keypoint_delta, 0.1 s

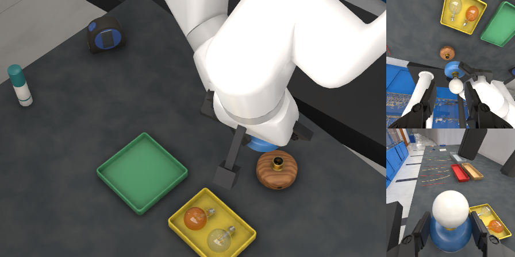R 102 825 564, 48 39 -79, -85 0 -52, 69. L 90 731 495, 17 93 33, -89 0 46, 52. Camera 969, -1 83 56, 100 1 0

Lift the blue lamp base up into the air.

R501499499490501494508500505 L500500500500500499500500500
